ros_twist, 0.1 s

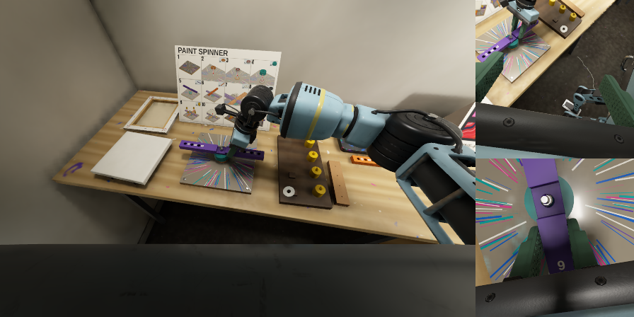R 529 23 70, 5 35 -94, 99 -16 0, 29. L 284 267 426, 31 -75 -58, -92 -38 1, 110. Base. Head 0 53. Camera 162 0 506, 60 0 -80, 0 -100 0

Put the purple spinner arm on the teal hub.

right_twist: {linear: {x: 0.000, y: 0.002, z: -0.005}, angular: {x: 0.00, y: 0.00, z: 0.00}}
right_gripper: {position: 0.044}
left_twist: {linear: {x: 0.000, y: 0.000, z: 0.000}, angular: {x: 0.00, y: 0.00, z: 0.00}}
left_gripper: {position: 0.110}
cmd_vel: {linear: {x: 0.000, y: 0.000}, angular: {z: 0.00}}
head: {pan: 0.00, tilt: 0.00}
